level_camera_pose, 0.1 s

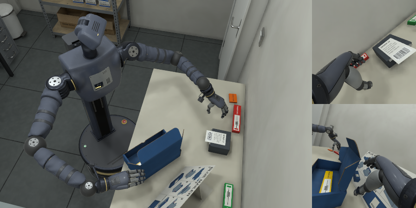R -95 1238 476, 55 75 36, 79 -61 5, 90, tips 15 -5 125, 21 99 126, 4 100 126, -12 100 121, -28 100 105. L 369 1330 892, 3 99 -14, -92 8 38, 66, tips 15 -6 124, 21 -87 125, 4 -87 125, -13 -88 122, -27 -90 109. Base. Camera 1437, 1 81 59, 100 -1 0
R476810369555575536579439505090t500500500i500500500m500500500r500500500l500500500 L592832473503599486408508538066t500500500i500500500m500500500r500500500l500500500 B500500500

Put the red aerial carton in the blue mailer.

Ri501500500r500499500 L605834476505599488406509532066
